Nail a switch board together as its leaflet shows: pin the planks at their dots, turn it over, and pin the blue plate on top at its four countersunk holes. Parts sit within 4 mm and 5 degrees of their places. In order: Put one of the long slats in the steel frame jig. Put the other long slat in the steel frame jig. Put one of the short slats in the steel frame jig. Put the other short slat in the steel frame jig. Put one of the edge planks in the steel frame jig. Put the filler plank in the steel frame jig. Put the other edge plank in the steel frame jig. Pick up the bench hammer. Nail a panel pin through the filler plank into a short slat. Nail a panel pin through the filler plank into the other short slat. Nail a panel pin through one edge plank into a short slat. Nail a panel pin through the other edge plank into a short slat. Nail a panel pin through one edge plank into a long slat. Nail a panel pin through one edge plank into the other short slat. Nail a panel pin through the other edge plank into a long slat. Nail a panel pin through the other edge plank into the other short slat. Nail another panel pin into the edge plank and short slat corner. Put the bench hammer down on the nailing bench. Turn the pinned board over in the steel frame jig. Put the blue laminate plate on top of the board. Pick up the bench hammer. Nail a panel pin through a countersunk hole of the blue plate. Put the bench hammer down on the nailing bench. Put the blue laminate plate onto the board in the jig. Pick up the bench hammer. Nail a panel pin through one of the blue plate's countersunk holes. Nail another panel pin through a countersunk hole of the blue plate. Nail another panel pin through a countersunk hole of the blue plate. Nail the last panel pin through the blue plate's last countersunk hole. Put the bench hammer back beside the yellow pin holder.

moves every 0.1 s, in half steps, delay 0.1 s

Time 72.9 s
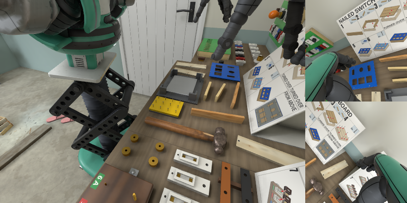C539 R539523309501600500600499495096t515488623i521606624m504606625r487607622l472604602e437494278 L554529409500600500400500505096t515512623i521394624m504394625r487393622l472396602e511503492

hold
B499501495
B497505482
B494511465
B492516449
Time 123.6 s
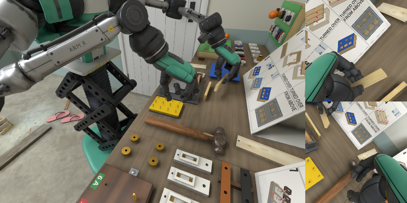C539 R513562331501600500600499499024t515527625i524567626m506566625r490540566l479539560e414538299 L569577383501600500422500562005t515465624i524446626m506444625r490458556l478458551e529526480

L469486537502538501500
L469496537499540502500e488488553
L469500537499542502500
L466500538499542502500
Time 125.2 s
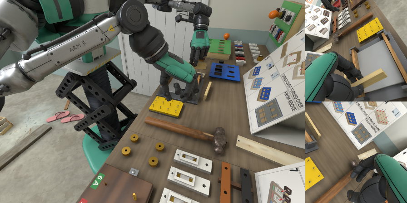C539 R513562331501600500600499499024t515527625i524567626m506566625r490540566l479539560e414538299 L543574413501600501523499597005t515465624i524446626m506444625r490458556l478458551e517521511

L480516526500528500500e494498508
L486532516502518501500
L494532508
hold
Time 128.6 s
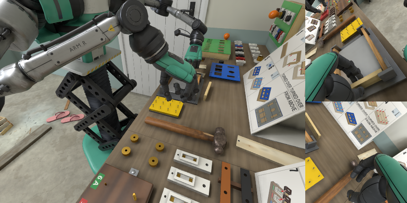C539 R513562331501600500600499499024t515527625i524567626m506566625r490540566l479539560e414538299 L539590417496600496534505594015t514470624i524440626m506439625r490458557l478459551e515526513

Lt501502500r500502507l501501503
Lt500499500l501502504
Lr500501505l501502503
Lr500500502
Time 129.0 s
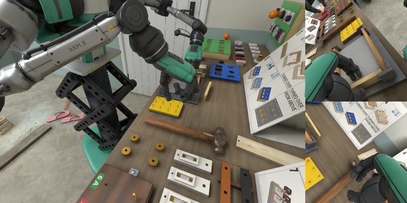C539 R513562331501600500600499499024t515527625i524567626m506566625r490540566l479539560e414538299 L539590417496600496534505594024t515473624i524434626m506434626r490460564l479461556e515526513

Lr500500502l500500502
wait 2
L498472499t500499500i500501500m500501500l500499501
L499442497500498500500
L503418493500492500500
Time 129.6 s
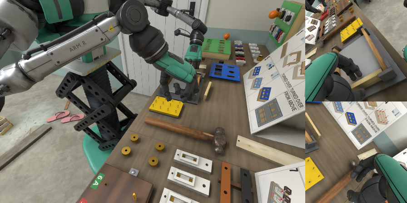C539 R513562331500600500600500499024t515527625i524567626m506566625r490540566l479539560e414538299 L539589417496600496534505594023t515472624i524434626m506434626r490460566l479461559e515526513

L506418485500484500500e503470503
L511444479502472501500
L515474471502464501500
L515496470502462501500
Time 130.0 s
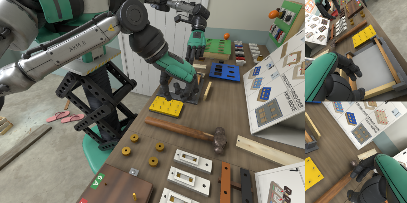C539 R513562331501600500600499499024t515527625i524567626m506566625r490540566l479539560e413537299 L541574414497600496523505597022t515472624i524435626m506435626r490460566l478461559e515520514

L518500469501462498500
L517502470501460498500
L515500470502460501500
L515500470502460501500
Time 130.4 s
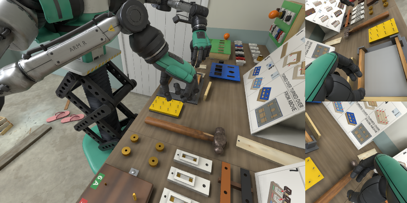C539 R513562331500600500600500499024t515527625i524567626m506566625r490540566l479539560e413537299 L544573408498600496496504600022t515472624i524435626m506435626r490460566l478461559e516520512

L517500470503460499500
L515500470501460498500
L515500470501462498500
L515502471501462498500
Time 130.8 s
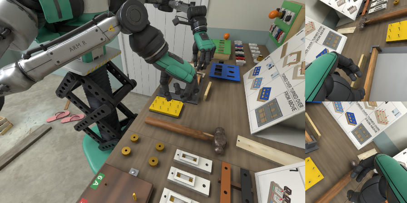C539 R513562331501600500600499499024t515527625i524567626m506566625r490540566l479539560e413537299 L548574402498600497469502595022t515472624i524435626m506435626r490460566l478461559e519521508

L515500470503460499500e519500467
L515500470502460501500
L518498469501460498500
L517502470501460498500
